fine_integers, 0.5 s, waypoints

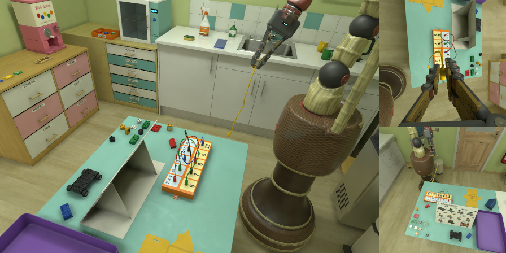R 382 349 568, 36 27 -89, 92 4 38, 12. Base. Camera 356 1229 887, 23 -76 -60, -94 -33 6
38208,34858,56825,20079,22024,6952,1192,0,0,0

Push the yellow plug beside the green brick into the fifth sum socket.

38191,34900,56824,20072,22124,6977,22,-4,3,0
